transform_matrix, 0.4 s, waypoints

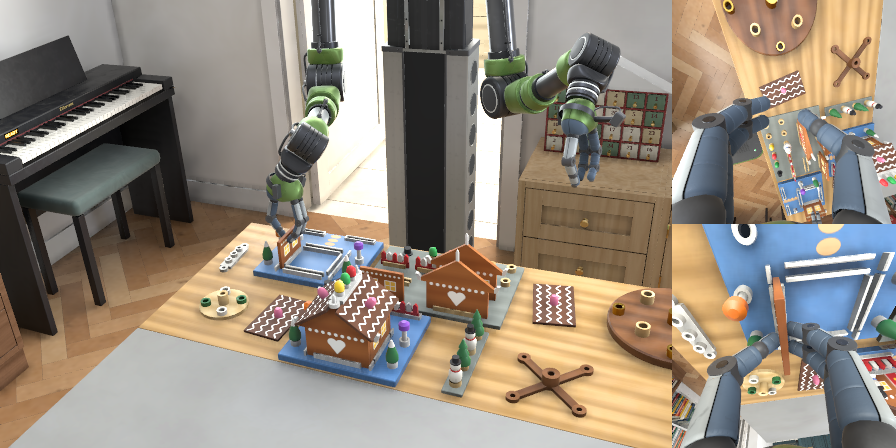R 505 -154 82, 18 8 -98, -1 100 8, 4, tips 0 -12 145, 12 9 147, -12 9 147. L 449 489 294, 17 12 -98, 95 -29 12, 30, tips 0 24 145, 12 -23 146, -12 -24 147. Base. Camera 1863 635 951, -79 -39 -48, -41 91 -7
right matrix: -0.984 -0.010 0.176 0.505 0.004 0.997 0.078 -0.154 -0.177 0.077 -0.981 0.082; gripper: 0.004; thumb: 0.000 -0.012 0.145; index: 0.012 0.009 0.147; middle: -0.012 0.009 0.147
left matrix: 0.269 0.949 0.166 0.449 0.949 -0.291 0.124 0.489 0.166 0.124 -0.978 0.294; gripper: 0.030; thumb: 0.000 0.024 0.145; index: 0.012 -0.023 0.146; middle: -0.012 -0.024 0.147
base: 0.000 0.000 0.000

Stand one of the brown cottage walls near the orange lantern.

right matrix: -0.984 -0.027 0.174 0.505 -0.014 0.997 0.080 -0.154 -0.175 0.077 -0.982 0.101; gripper: 0.017; thumb: 0.000 -0.018 0.145; index: 0.012 0.017 0.147; middle: -0.012 0.018 0.147
left index: 0.012 -0.022 0.146
